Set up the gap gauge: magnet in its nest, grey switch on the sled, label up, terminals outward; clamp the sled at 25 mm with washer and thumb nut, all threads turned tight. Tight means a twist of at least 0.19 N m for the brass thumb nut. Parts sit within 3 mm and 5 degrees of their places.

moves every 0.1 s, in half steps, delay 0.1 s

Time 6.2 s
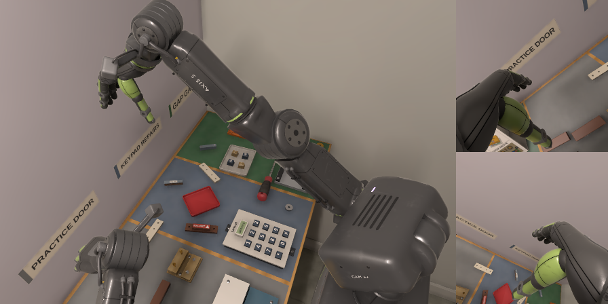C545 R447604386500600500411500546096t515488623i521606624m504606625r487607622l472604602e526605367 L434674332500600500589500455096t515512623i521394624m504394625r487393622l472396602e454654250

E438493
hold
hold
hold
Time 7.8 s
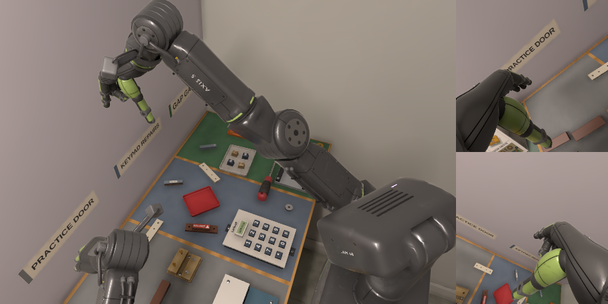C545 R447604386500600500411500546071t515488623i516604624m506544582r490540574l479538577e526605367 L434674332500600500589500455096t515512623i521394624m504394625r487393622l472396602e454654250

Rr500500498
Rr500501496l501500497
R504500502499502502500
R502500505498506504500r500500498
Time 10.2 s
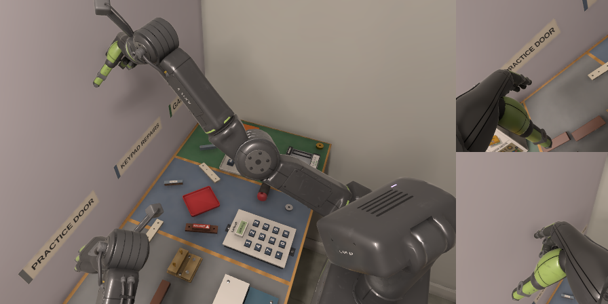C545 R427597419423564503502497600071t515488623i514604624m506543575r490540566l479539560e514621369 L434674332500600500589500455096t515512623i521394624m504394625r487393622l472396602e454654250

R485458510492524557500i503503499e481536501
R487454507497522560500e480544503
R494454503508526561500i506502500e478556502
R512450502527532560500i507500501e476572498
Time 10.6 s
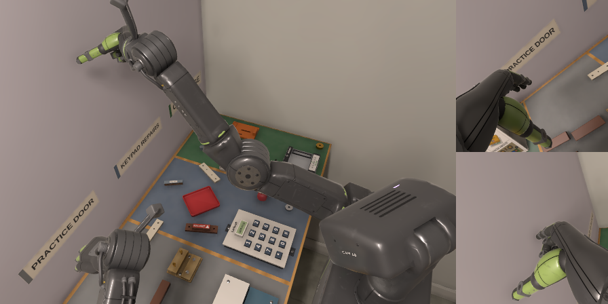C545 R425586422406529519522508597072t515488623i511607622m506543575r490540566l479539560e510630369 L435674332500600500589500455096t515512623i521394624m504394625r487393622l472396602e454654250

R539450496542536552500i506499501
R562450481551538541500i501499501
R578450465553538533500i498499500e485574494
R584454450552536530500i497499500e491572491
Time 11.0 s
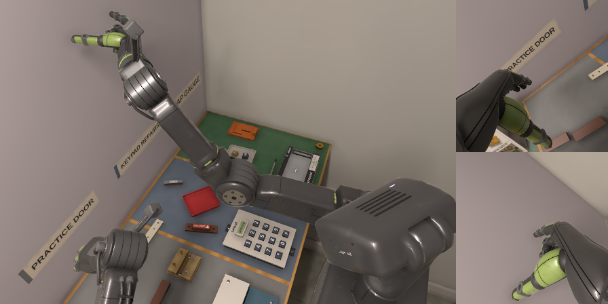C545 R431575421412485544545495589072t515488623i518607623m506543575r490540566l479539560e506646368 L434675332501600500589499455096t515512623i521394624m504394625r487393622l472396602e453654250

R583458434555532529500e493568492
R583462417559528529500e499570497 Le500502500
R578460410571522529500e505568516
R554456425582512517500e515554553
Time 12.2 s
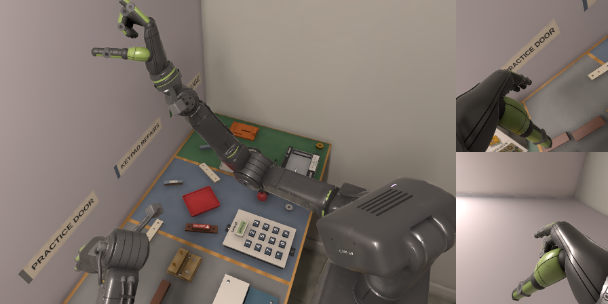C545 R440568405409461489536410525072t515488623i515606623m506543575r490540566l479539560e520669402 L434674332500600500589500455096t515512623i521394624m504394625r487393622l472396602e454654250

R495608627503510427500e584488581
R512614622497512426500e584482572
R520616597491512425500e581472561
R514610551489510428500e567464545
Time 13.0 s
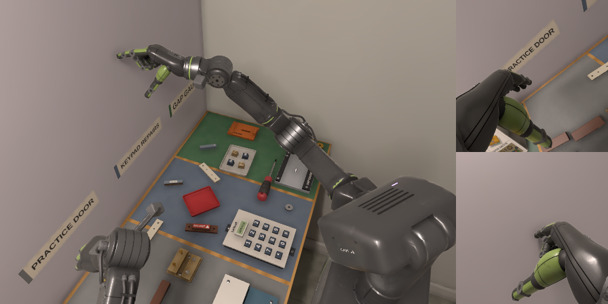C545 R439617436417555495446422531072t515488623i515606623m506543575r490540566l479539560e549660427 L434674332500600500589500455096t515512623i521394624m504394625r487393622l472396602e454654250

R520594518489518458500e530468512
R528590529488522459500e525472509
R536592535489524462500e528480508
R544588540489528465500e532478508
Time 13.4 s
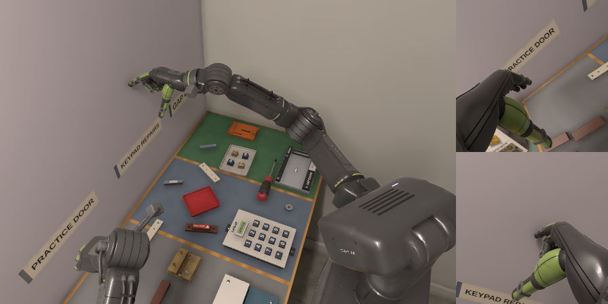C545 R444638440437578498430445545072t515488623i515606624m506543575r490540566l479539560e557654430 L434674332500600500589500455096t515512623i521394624m504394625r487393622l472396602e454654250

R552584542488530467500e530480507
R559576543489530469500e531482505
R562576545488532471500e525484504
R564570546489532474500e528488503
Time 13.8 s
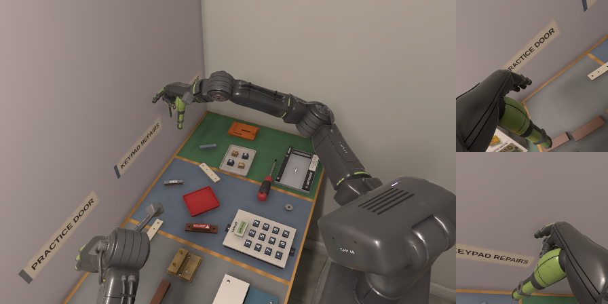C545 R455658449458591502431467565072t515488623i515606624m506543575r490540566l479539560e564650431 L434674332500600500589500455096t515512623i521394624m504394625r487393622l472396602e454654249

R566564542490532476500e523486503
R567562540492532477500e526492503
R569556537493532480500e521492502
R566550533494530481500e520494501
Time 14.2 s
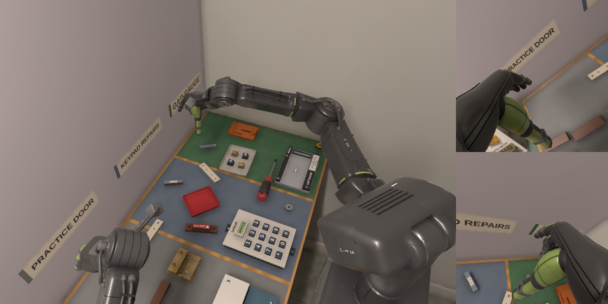C545 R470673459476597503445484582072t515488623i515606624m506543575r490540566l479539560e570647432 L434674332500600500589500455096t515512623i521394624m504394625r487393622l472396602e454654250

R564544530495528484500e520496501
R561540526496526486500e520496501
R558538522496524486500e515496501
R554532518496520486500e513498500
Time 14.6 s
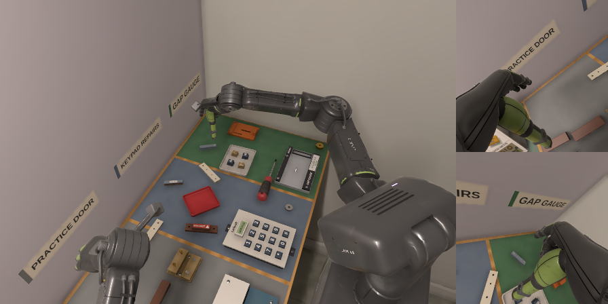C545 R484684466488599502462493592072t515488623i515606624m506543575r490540566l479539560e576646433 L434674332500600500589500455096t515512623i521394624m504394625r487393622l472396602e454654250

R549526515497518489500e509496500
R541522513498516492500e509498500
R536518510499514493500e506500501
R530514507499512493500e504500500
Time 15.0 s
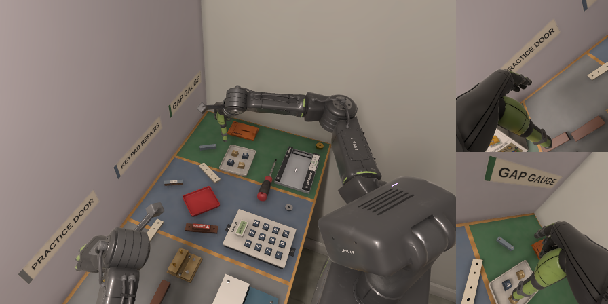C545 R495691470496600500476499597072t515488623i515606624m506543575r490540566l479539560e579646433 L434674332500600500589500455096t515512623i521394624m504394625r487393622l472396602e454654250

R525510504498510495500e504502500
R517506502499506497500
R510502498501504498500
hold
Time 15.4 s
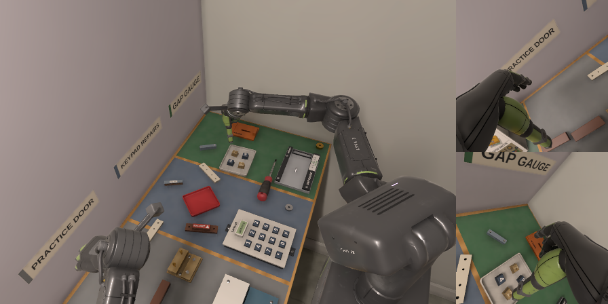C545 R500694472499600500483500598072t515488623i515606624m506543575r490540566l479539560e581646433 L434674332500600500589500455096t515512623i521394624m504394625r487393622l472396602e454654249

hold
hold
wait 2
R500494496
hold
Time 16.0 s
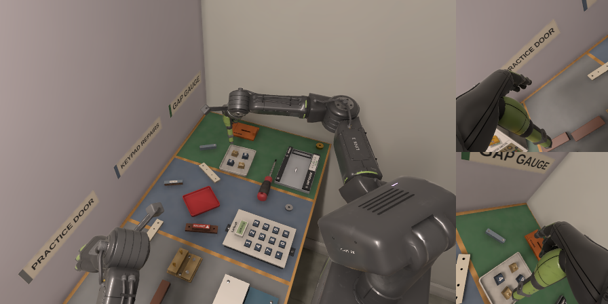C545 R501694472500600500484500599072t515488623i515606624m506543575r490540566l479539560e581646433 L434674332500600500589500455096t515512623i521394624m504394625r487393622l472396602e454654249

R500494496
hold
R502496496
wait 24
R491504504t500510502i500483502
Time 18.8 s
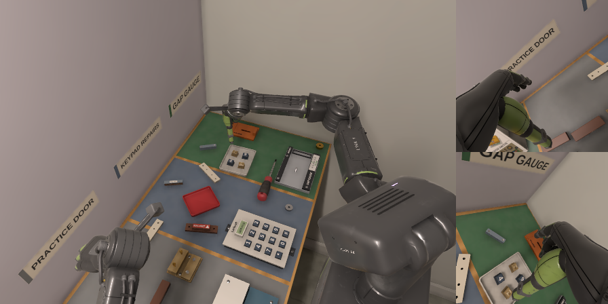C545 R501694472500600500483500599072t515488623i515606624m506543575r490540566l479539560e581646433 L434674332500600500589500455096t515512623i521394624m504394625r487393622l472396602e454654249

R477514513t500512501i500482502
R459526526t500512501i500485501
R444538536t500511500i500489500e431506493
R436548543t500511500i500488500e414510488
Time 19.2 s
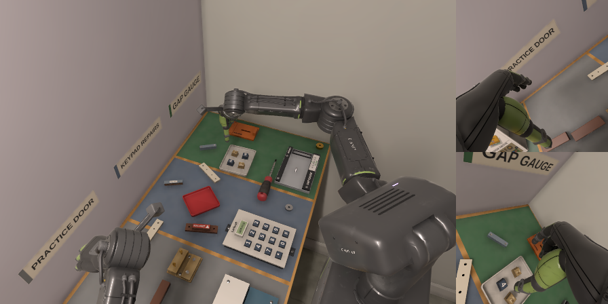C545 R496697475500600500484500599051t515499625i515588626m506543575r490540566l479539560e575647433 L435674332500600500589500455096t515512623i521394624m504394625r487393622l472396602e454654250

R438556544t500511500i500488500
R449564536t500511500i500489500
R463568526t500510500i500495500
R479556514t500509500i500496500
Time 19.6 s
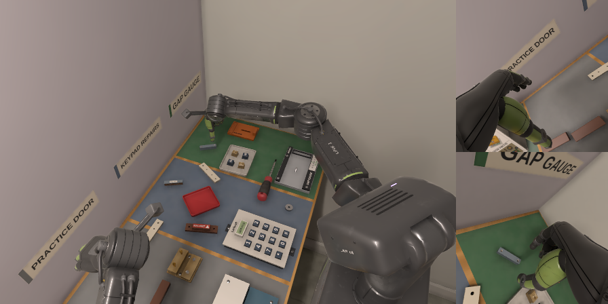C545 R483710484500600499484501599032t515512625i515575626m506543575r490540566l479539560e558651430 L434675332500600500589500455096t515512623i521394624m504394625r487393622l472396602e454654250

R494538503t500498500
R501518498t501508498i501487497m500500498r500500499l500500499
Rt500504500i500499500m501500500r500501500l500500499
Rt501514498i501489498m500500499r500500499
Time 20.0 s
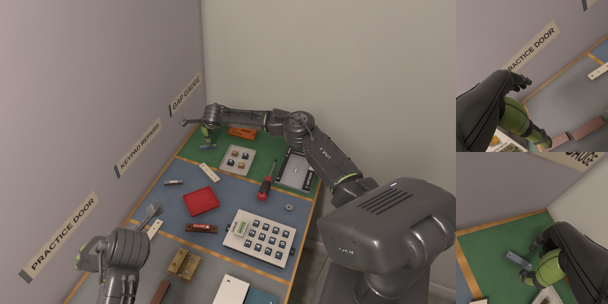C545 R480719487500600500484500599023t515518624i516569625m506543574r490540566l479539560e553657428 L434674332500600500589500455096t515512623i521394624m504394625r487393622l472396602e454654250

Rt499501500i499505501m500500501r500500501l500500501
Rt499499500
R499502497i499507501
R500506496
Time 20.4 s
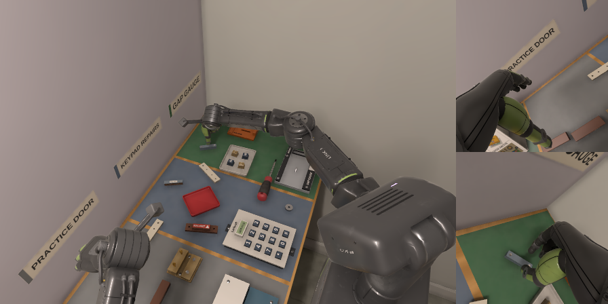C545 R480719487500600500484500599015t515525624i516567625m506543574r490540566l479539560e553657428 L434674332500600500589500455096t515512623i521394624m504394625r487393622l472396602e454654249

R499508493
R501506494
R500508496
R500508496500502500500
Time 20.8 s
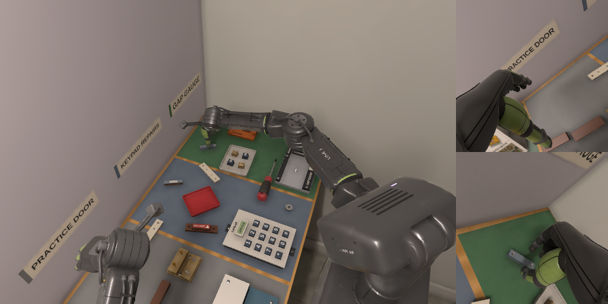C545 R480721486500600500483500599018t515524624i515570625m506543574r490540567l479539560e553658428 L434674332500600500589500455096t515512623i521394624m504394625r487393622l472396602e454654250

R498508495
R500508496
R501508498
R501506498
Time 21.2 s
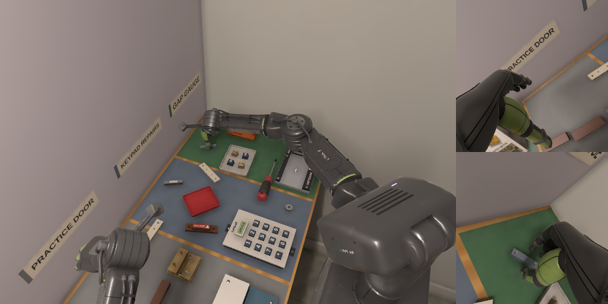C545 R479724486500600500484500599018t515524624i515570625m506543574r490540567l479539560e552659428 L434674332500600500589500455096t515512623i521394624m504394625r487393622l472396602e454654250

R500506500
R500508500
R500508500
R502508501
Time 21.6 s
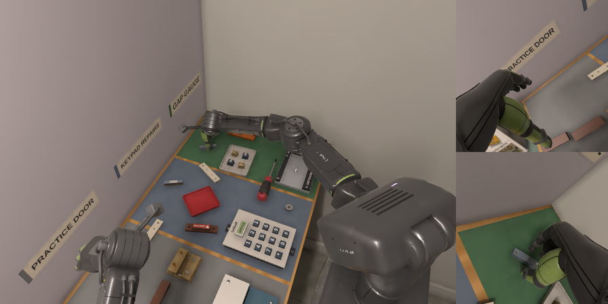C545 R479726486500600500484500599018t515524624i515570625m506543574r490540567l479539560e551660427 L434674332500600500589500455096t515512623i521394624m504394625r487393622l472396602e454654250

R502508501
R501508498
R501506498
R502506501
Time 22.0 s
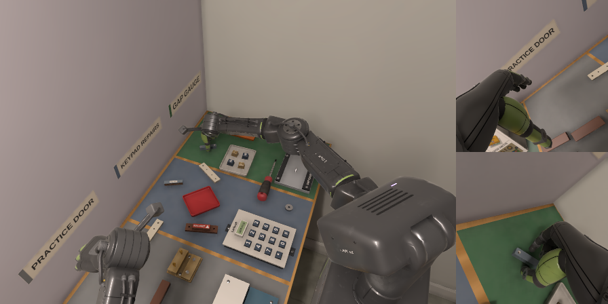C545 R479728487500600500484500599018t515524624i515570625m506543574r490540567l479539560e550662427 L434674332500600500589500455096t515512623i521394624m504394625r487393622l472396602e454654250

R500508500
R500508500
R500508500
R502496496
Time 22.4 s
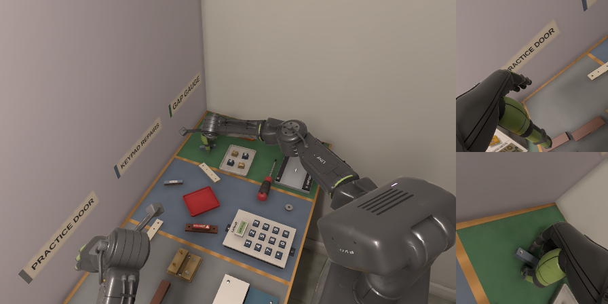C545 R479730488500600500484500599017t515524624i515569625m506543574r490540567l479539560e549663426 L434674332500600500589500455096t515512623i521394624m504394625r487393622l472396602e454654250

R503496495
hold
hold
hold
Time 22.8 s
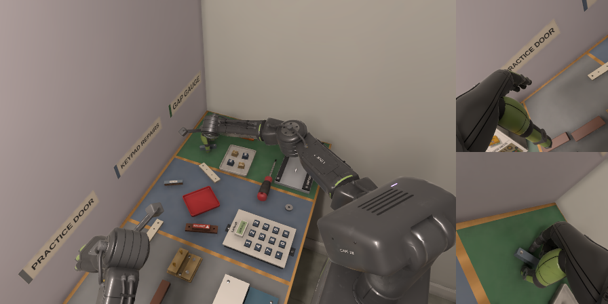C545 R479730488500600500484500599018t515523624i515569625m506543574r490540567l479539560e549663426 L434674332500600500589500455096t515512623i521394624m504394625r487393622l472396602e454654250

Ri499501500
R504496497t500505500i499496500
R507492499i500496500
R510490498i500495500
Rt500503500i500495500
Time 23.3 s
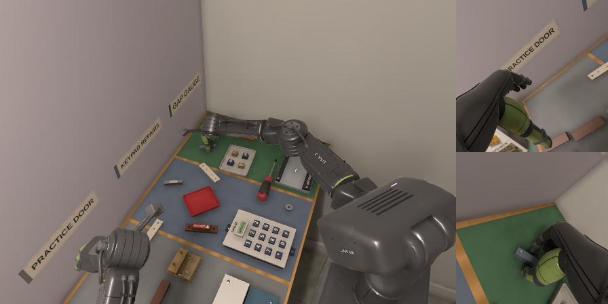C545 R480730488500600500484500599013t515527624i515567625m506543574r490540567l479539560e550663427 L434674332500600500589500455096t515512623i521394624m504394625r487393622l472396602e454654250

Rt500503500i500495500
Rt500503500i500495500
Rt500503500i501495500
Rt500503500i501495500
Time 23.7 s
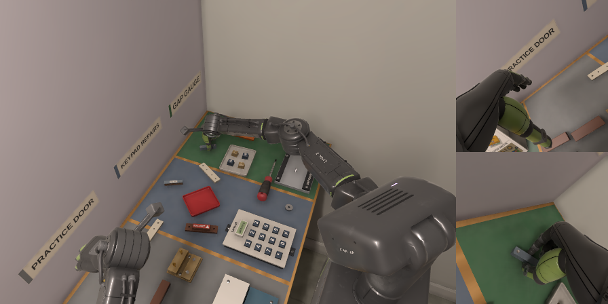C545 R480729488500600500484500599007t515530624i515562626m506543574r490540567l479539560e550663427 L434674332500600500589500455096t515512623i521394624m504394625r487393622l472396602e454654250

Rt500503500i501495500
Rt500499500i500499500
Rt500504499i500495498m500500499r500500499l500500499
Rt501509498i501492497m500500497r500500497l501500497
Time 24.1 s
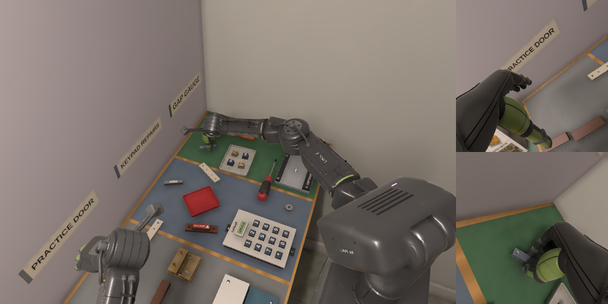C545 R480730488500600500484500599004t515531624i516558626m506543574r490540567l479539560e550663427 L434674332500600500589500455096t515512623i521394624m504394625r487393622l472396602e454654250

Rt502512497i502489496
R501494498i502491497m500500497r500500497l501501497
R502480496t501512496i502489496m500500497r500500497l501500497
R506462497m500500497r500500497
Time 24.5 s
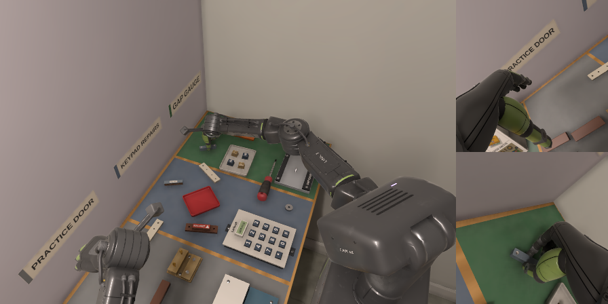C545 R480729488500600500484500599002t515533624i516557625m506543571r490540564l479539557e550663427 L434674332500600500589500455096t515512623i521394624m504394625r487393622l472396602e454654250

R518438496500504500500t501511497m500500497r500500497l500500498
R535422494500506500500
R563424488500510500500m500500497r500500497l500500498
R587442486498516499500e584466520
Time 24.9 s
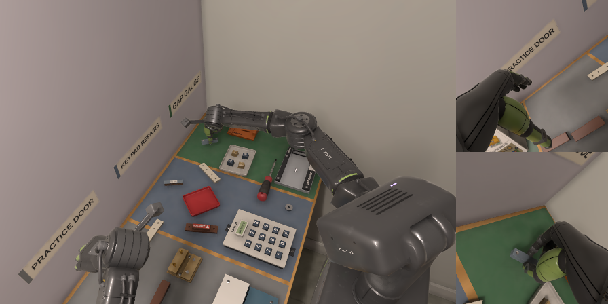C545 R484718487500600500487500599002t515533624i517557625m506544568r490540560l479540554e556657430 L434674332500600500589500455096t515512623i521394624m504394625r487393622l472396602e454654250

R603464485498520499500m500500497r500501498l500501498e591478517
R609482483500520500500e595492513
R611494483500520500500m500501498r499501499e596500506
R612498481498520499500
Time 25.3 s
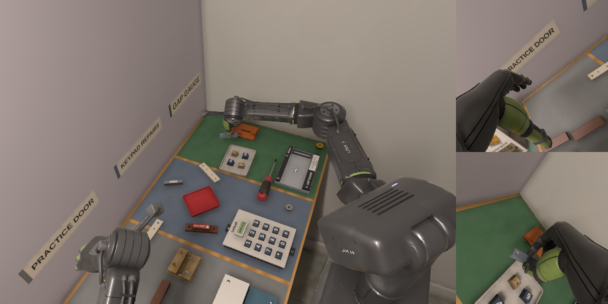C545 R504710484500600500500500600002t515533624i517557625m506544565r491540558l479540552e577652434 L435674332500600500589500455096t515512623i521394624m504394625r487393622l472396602e454654249

R612500481498520499500m500501498r500501499l500501499
R611498483498520499500
R613498484498520499500
R611496483500520500500t502511497r499501499
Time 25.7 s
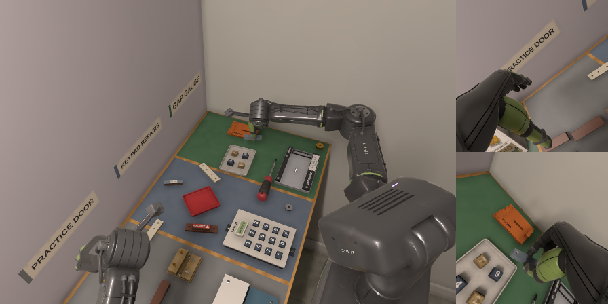C545 R528710481499600500514500599003t515533624i517557625m506545563r490541557l478541551e598655433 L434674332500600500589500455096t515512623i521394624m504394625r487393622l472396602e454654250

R611498483501520498500
R611500483499520497500
R611506483498520499500
R606514484500520500500
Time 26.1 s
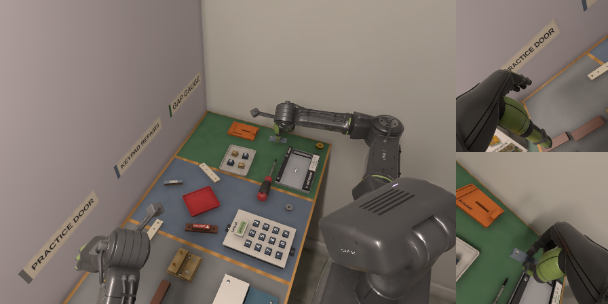C545 R552710478500600500529500596003t515533624i517557625m506545562r490542556l478541551e617660426 L435674332500600500589500455096t515512623i521394624m504394625r487393622l472396602e454654250

R596530486500518500500e561528458
R577540487498514499500
R546540491498508499500
R519534494501504498500
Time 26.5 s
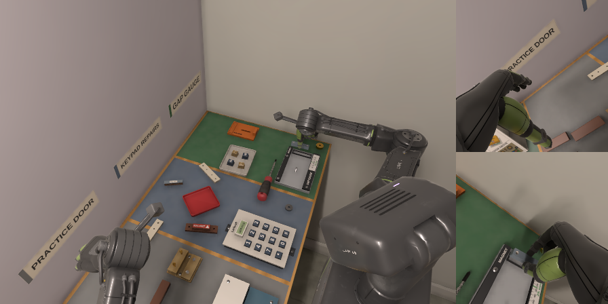C545 R572716475499600499541501591003t515533624i517557625m506545562r490542556l478541551e631665417 L435674332500600500589500455096t515512623i521394624m504394625r487393622l472396602e454654250

R504516497
hold
R501496498
hold
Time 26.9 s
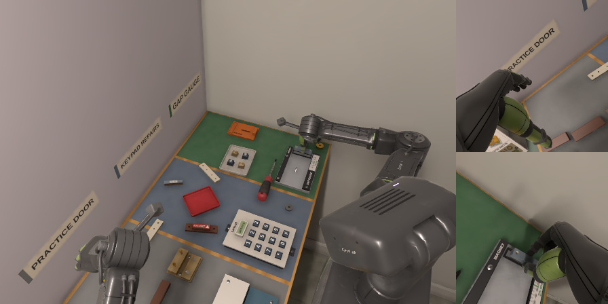C545 R575721475500600500543500590003t515533624i517557625m506545562r490542556l478541551e632666417 L434674332500600500589500455096t515512623i521394624m504394625r487393622l472396602e454654250

hold
hold
R497500496
R495502497
R492504498498502499500
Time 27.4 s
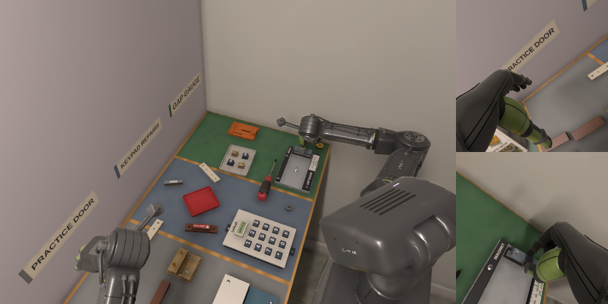C545 R574722474500600500543500590003t515533624i517557625m506545562r490542556l478541551e632665417 L434674332500600500589500455096t515512623i521394624m504394625r487393622l472396602e454654250

R492504498
R494504499
R499506497
R504508497
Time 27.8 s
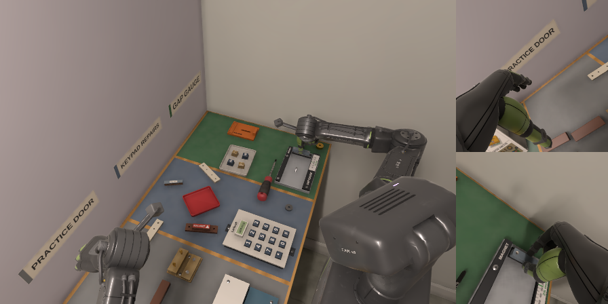C545 R573723475501600499544501590003t515533624i517557625m506545562r490542556l478541551e630665418 L434674332500600500589500455096t515512623i521394624m504394625r487393622l472396602e454654250

R505508498
R506506501
R504506500
R505506498i501490497r500501500
